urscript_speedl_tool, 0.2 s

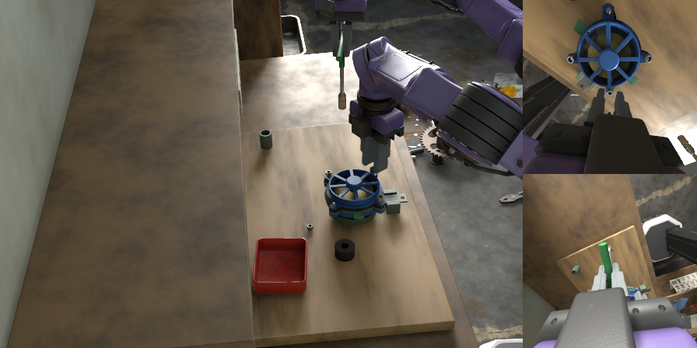R 106 767 1365, 0 100 0, 98 0 -18, 11. L 149 884 1140, -1 100 0, -59 0 81, 21. Base. Camera 982, -5 62 78, 100 7 0

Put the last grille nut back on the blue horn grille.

speedl(in_tool([0.000, 0.000, 0.000, 0.00, 0.00, 0.00]), a=5) # right
rq_move(255) # right
speedl(in_tool([0.141, 0.001, -0.068, 0.02, 0.03, -0.27]), a=5) # left
rq_move(198) # left
set_base([0.000, 0.000, 0.00])
